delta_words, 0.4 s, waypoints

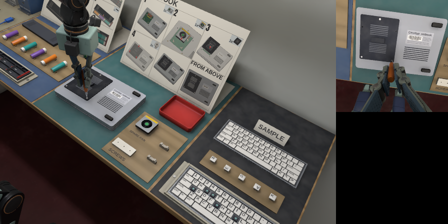R -206 628 699, -1 100 0, 98 1 -20, 11. Base. Camera 739, 7 73 68, 100 -9 0

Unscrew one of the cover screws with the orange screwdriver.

R right 2 down 3 away 1 ccw 55 close 5 B500500500
